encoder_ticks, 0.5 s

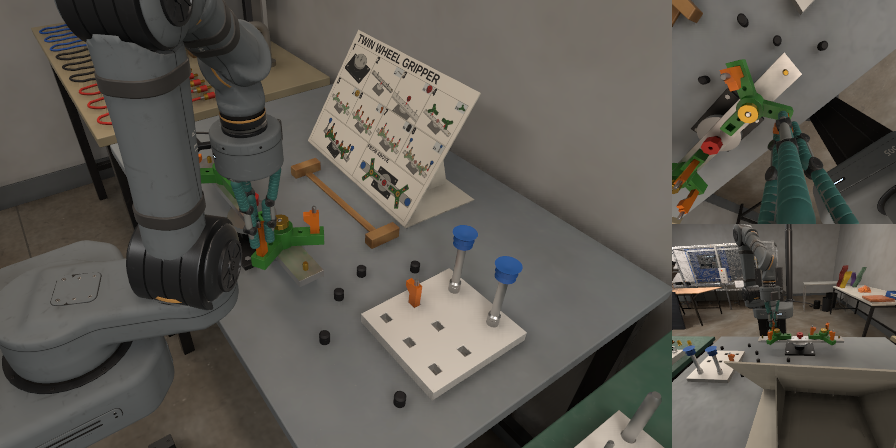R joints 22 -66 -5 137 -15 55 30, 360 85 985, 1 0 -100, -1 -100 0, 15. Torso joints 744. Base. Camera 108 -519 1523, 43 65 -63, 83 -56 0
2298,1302,1996,3603,1874,2678,2386,15,744,0,0,2048

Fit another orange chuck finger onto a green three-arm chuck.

2298,1304,2015,3623,1888,2632,2399,7,744,0,0,2048
